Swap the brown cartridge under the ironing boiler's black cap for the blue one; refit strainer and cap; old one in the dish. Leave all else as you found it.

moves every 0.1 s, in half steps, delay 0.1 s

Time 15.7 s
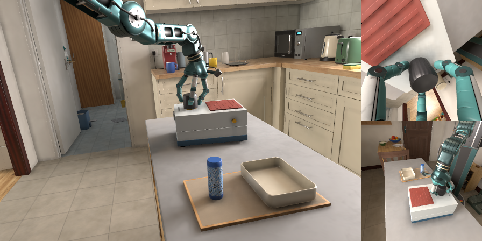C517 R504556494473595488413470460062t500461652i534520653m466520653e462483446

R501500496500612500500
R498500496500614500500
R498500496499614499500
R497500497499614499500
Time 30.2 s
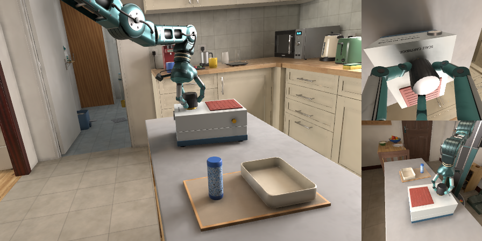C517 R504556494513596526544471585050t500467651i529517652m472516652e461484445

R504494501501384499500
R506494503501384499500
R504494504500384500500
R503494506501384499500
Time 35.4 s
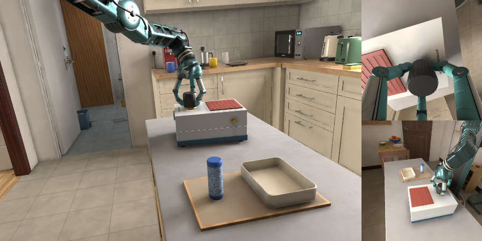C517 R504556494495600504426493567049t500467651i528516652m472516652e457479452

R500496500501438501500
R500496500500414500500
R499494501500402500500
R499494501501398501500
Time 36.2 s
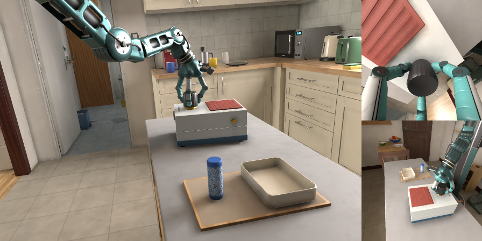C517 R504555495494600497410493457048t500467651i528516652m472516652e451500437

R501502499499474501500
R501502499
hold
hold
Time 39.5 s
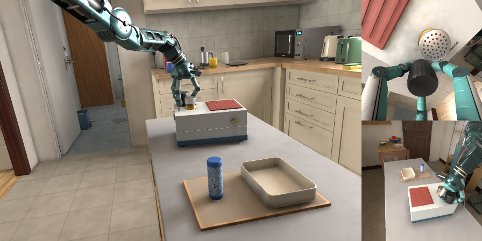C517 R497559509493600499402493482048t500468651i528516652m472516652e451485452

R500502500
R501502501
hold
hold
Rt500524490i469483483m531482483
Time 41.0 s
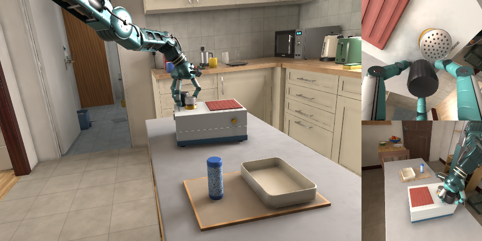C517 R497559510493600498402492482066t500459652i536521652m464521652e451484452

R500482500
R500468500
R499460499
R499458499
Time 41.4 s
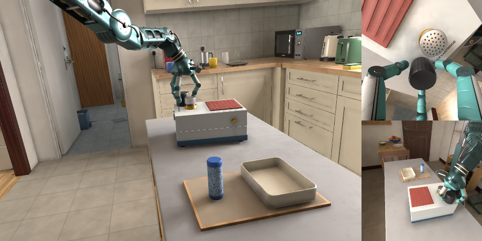C517 R497554510493600499402493482066t500459653i536521652m464521652e450486451

R500456500
R503458497500498500500
R509464481500484497500
R516474463501468496500
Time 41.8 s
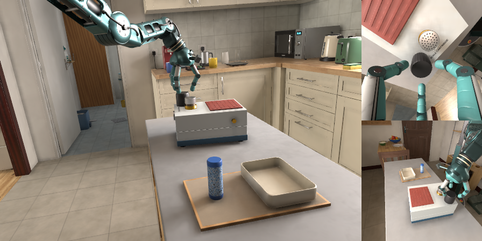C517 R497545509493600499402493480066t500459653i536521652m464521652e450488450

R525486444503452494500
R527502435504444493500
R523526445503454494500
R516546465501470496500
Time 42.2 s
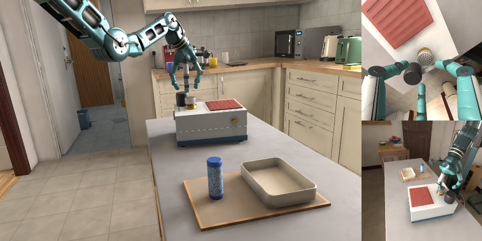C517 R502543497499600499415499447066t500459653i536521652m464521652e449499439

R508552486501486499500
R501546499
R500530500
R500514500
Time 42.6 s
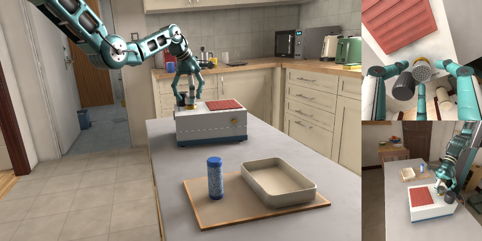C517 R504553495500600500421500439066t500459653i536521652m464521652e449503433

hold
R500500500
hold
hold
Rt500506500i495497500m505497500
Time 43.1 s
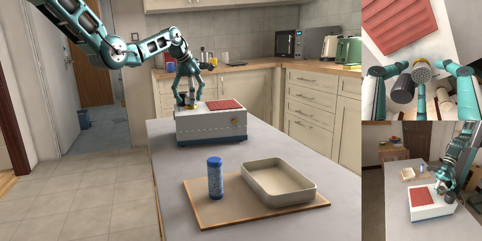C517 R504554494500600500420500439066t500459653i536521652m464521652e449504433

Rt500511500i491495500m509495500
Rt500512500i490494500m510494500
Rt500512500i490494500m510494500
Rt500505500i491495500m509495500
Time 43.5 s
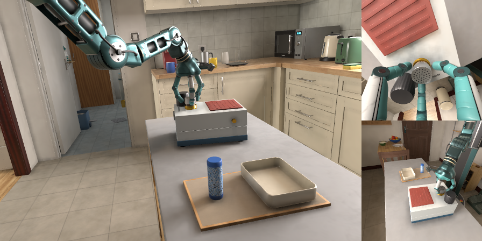C517 R504555494500600500420500439049t500469653i529517652m471517652e449504433

Rt500500499i496498500m504498500
Rt500503499i497498499m503498499
Rt500509497i492496496m507496496
Rt500513496i487493494m512493494
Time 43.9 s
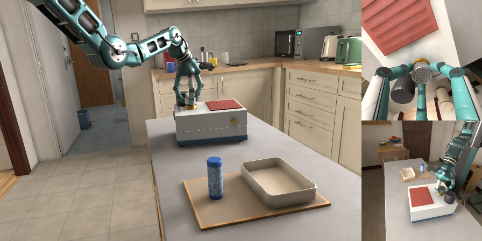C517 R504554494500600500420500439040t500471652i525514653m476514653e449504433

Rt500513496i486492494m513492494
R500490500
R500474500
R497462494500502500500
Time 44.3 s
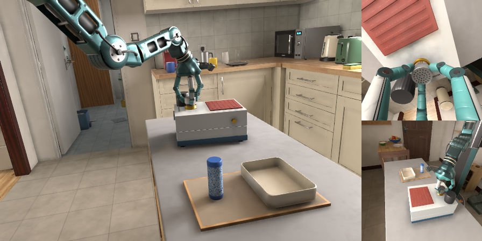C517 R504554494500600500420500439038t500474653i524514652m476514652e449504433

R494458483500504500500
R487466464500510500500
R481482441499518499500
R476506434499518499500
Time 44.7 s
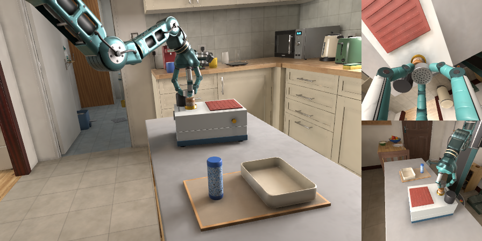C517 R503546491500600501418500442037t500474653i524514652m476514652e448505431

R480530446500516500500
R487544464499510501500
R495548485
R500544497
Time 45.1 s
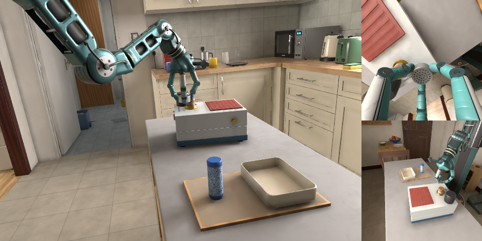C517 R499551479500600500412500452037t500474653i524514652m476514652e442512423

R501542501
R500532500
R500518500
R500506500
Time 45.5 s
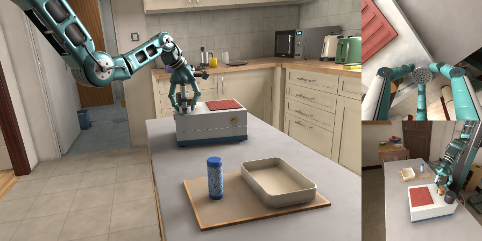C517 R499560479500600499412500452037t500474653i524514652m476514652e441513421

hold
hold
Rt500506498i493496498m507496498
Rt500499500i499500500m501500500
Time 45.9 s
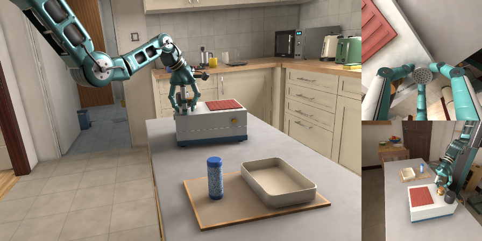C517 R499560479501600500412500452037t500474653i524514652m476514652e440513421

Ri501500500m499500500
Rt500499500i502501500m499501500
Rt500498500i502501500m498501500
Rt500497500i503502500m497502500
Rt500490500i508504500m492505500
Rt500489500i509505500m491505500
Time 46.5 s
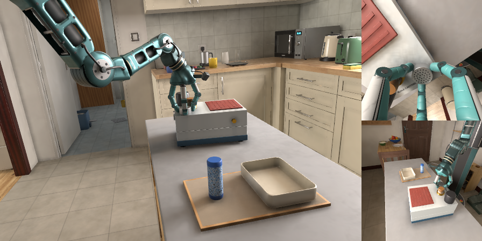C517 R499560479500600500412500452043t500471652i526515652m474515652e440513421

Rt500489500i509505500m491505500
Rm493504501
R500496500t500498500i499500500m498501501
R500480500t500505499i494496499m505497500
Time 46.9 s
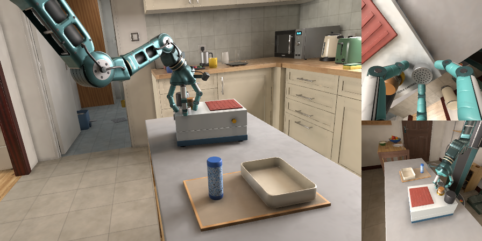C517 R499560479500600500412500452063t500460652i535520652m466519652e440513421

R499464501t500511498i488493497m512493497
R499456501t500513497i485492496m515491495
R503452508500498500500t500499501i502501501m498501501
R509448522500494500500
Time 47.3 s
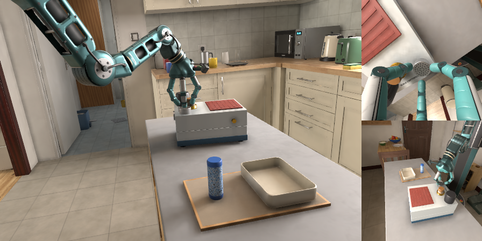C517 R499552479500600500412500452038t500471650i523513649m477513649e441513422

R514456543500488500500
R521478563500484500500
R522506564500482500500
R517530549500486500500
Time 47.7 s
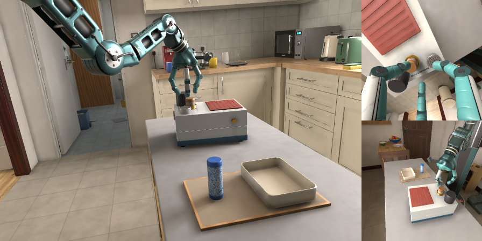C517 R502545489500600500417500444055t500464652i531518652m469518653e446507429

R511542529500492500500
R505542510
R500532500
R500518497
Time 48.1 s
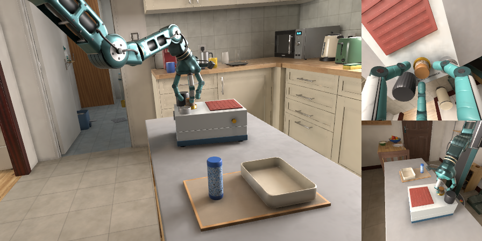C517 R504554495500600499420499440056t500464652i531518652m469518653e449503434

R500508500
R500504500
hold
hold
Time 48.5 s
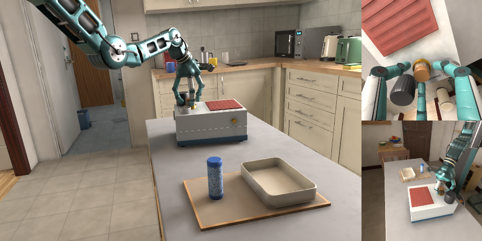C517 R504555494500600499420500440056t500464652i531518652m469518653e448504433

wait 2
Rt500503500i498499500m503498500
Rt500508500i493496500m507496500
Rt500512500i490494500m511494500
Rt500512500i490494500m511494500
Rt500505500i496498500m504498500
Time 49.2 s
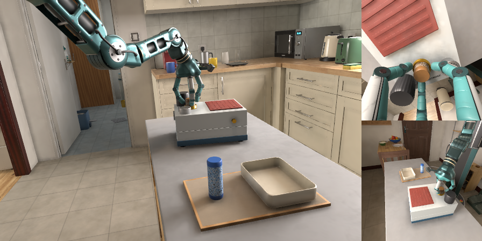C517 R504555494500600499420500440043t500471652i526515652m474515653e448504433

Rt500505498i494496498m507496497
Rt500512495i485492493m515491492
Rt500519491i477487487m523487486
R500496500
R500478500
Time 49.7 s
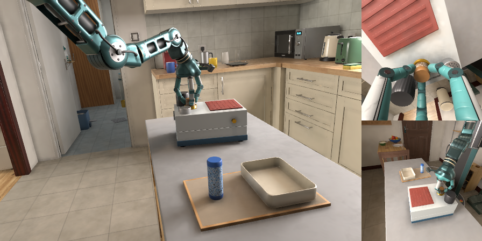C517 R504556494500600499420500440030t500477652i521512652m480512652e448504433

R500458500
R500440500
R500424500
R500422500
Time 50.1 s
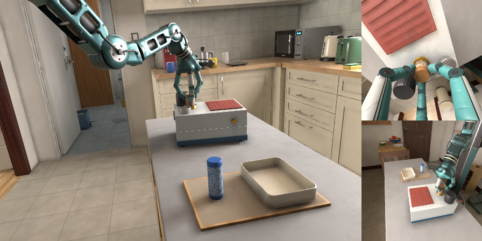C517 R504550494500600499420499440030t500477652i521512652m480511652e449503433

R500428500
R501430496
R502436486500502500500
R514448464506512497500
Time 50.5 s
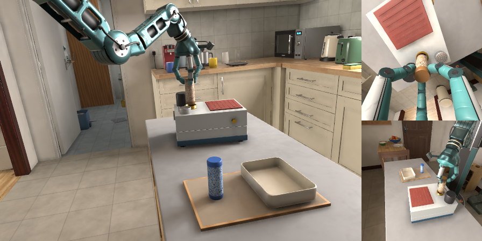C517 R504534494501600500420501440030t500477652i521512651m480511651e451500436

R527454435511522491500
R540464404515530484500
R549476385519536479500
R552490376522538477500
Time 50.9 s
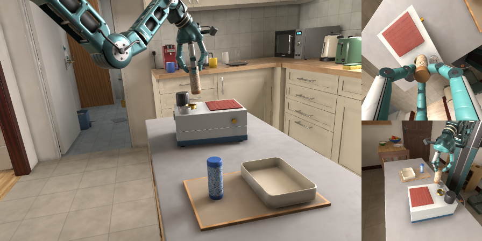C517 R510524482508599507413511452030t500477652i521512651m480511651e451504429

R553498375520540475500
R552500376519540474500
R553502378516540477500
R555502379508540491500
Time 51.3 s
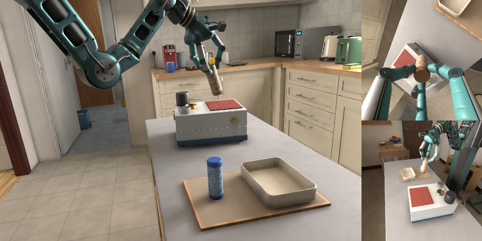C517 R523522455530594518407533483030t500477652i521512651m480511651e446514412

R558502379500540508500
R559510380497540521500
R561518382494540530500
R558530385493538531500
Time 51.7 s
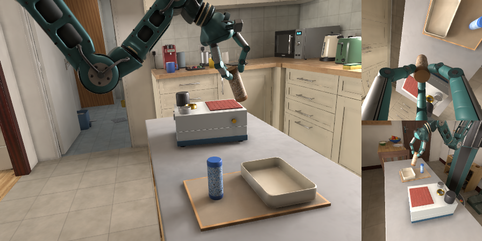C517 R535524429531594511405530512030t500477652i521512651m480511651e451514405

R555544387494536533500
R547566399496532531500
R541580415497528524500
R529588442496520516500
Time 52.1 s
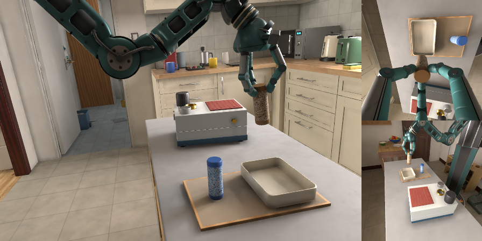C517 R546534404509600502407507537030t500477652i521512651m480511651e466505400

R517586467498512509500
R507572487
R501552499500502500500i479487488m521488489
R500530500
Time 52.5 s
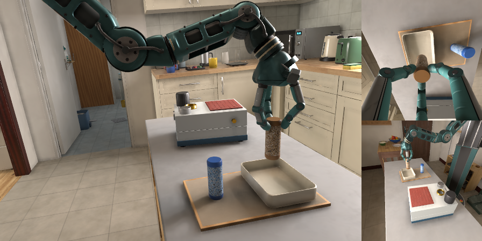C517 R551552395499600500412500547030t500477652i521512651m480511651e470502396

R500512500
R500504500
hold
hold
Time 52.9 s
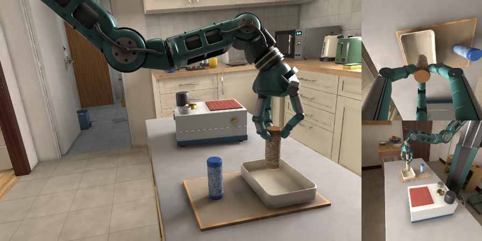C517 R551556395500600500412500547030t500477652i520512651m480511652e470503396

hold
hold
R500498500
R500496500
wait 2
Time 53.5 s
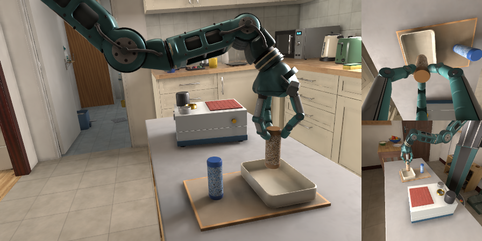C517 R551556395500600500412500547030t500477652i520512651m480511652e470503396

hold
R500520500
R500540500
R499548501
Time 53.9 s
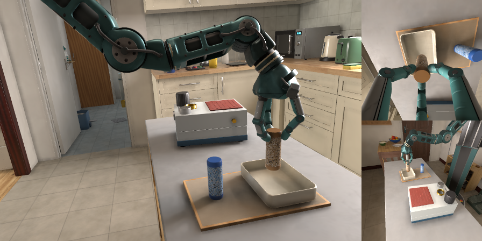C517 R551559395500600500412500547030t500477652i520512651m480511652e470503396

R500544500
R500534500
R500524500t500517491i479487487
R500514500
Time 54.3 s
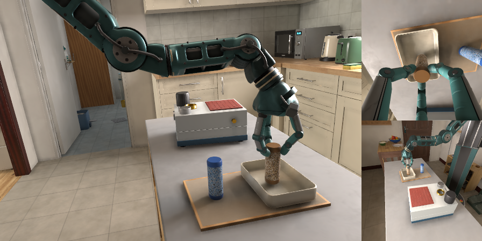C517 R551567395499600500412499547030t500477652i520512651m480511652e470502396

R500506500
R500502500
hold
hold
hold
